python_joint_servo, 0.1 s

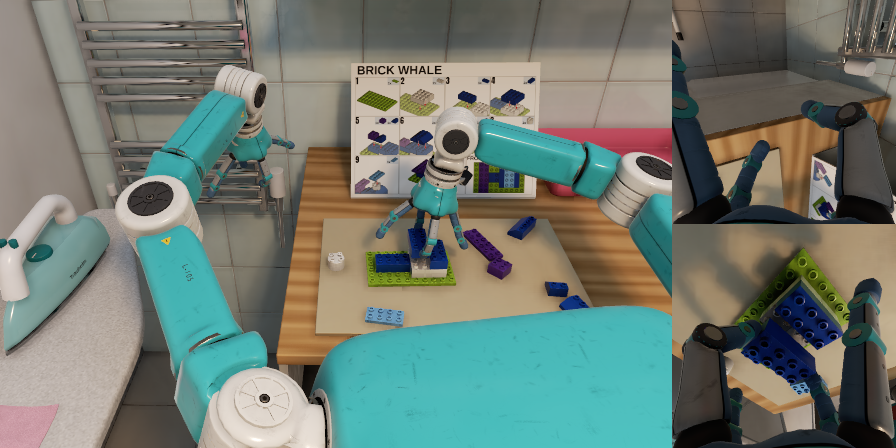R joints 97 32 -62 82 96 -91 -102, 496 -17 79, 2 18 -98, -99 12 0, 59, tips 0 -36 123, 81 0 120, 0 36 123, -75 0 121. L joints 99 48 -67 55 -97 86 62, 682 280 139, 36 0 -93, 77 56 30, 46, tips 0 30 123, 96 0 108, 0 -30 123, -96 0 109. Torso joints 301. Base. Camera -261 229 667, 81 -10 -58, -13 -99 -1
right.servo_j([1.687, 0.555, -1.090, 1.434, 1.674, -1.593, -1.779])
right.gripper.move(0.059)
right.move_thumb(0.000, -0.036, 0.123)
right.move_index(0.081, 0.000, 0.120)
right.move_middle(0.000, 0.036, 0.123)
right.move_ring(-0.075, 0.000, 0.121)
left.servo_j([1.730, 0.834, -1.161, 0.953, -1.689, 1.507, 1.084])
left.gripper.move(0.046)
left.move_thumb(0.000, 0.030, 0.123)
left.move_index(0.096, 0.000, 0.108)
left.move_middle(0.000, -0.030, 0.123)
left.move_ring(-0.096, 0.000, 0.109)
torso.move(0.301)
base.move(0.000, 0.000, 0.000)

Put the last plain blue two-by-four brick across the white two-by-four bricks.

right.servo_j([1.671, 0.559, -1.094, 1.447, 1.662, -1.579, -1.779])
right.gripper.move(0.044)
right.move_thumb(0.000, -0.025, 0.120)
right.move_index(0.084, 0.000, 0.117)
right.move_middle(0.000, 0.021, 0.119)
right.move_ring(-0.075, 0.000, 0.122)
left.move_index(0.095, 0.000, 0.109)
left.move_ring(-0.096, 0.000, 0.108)
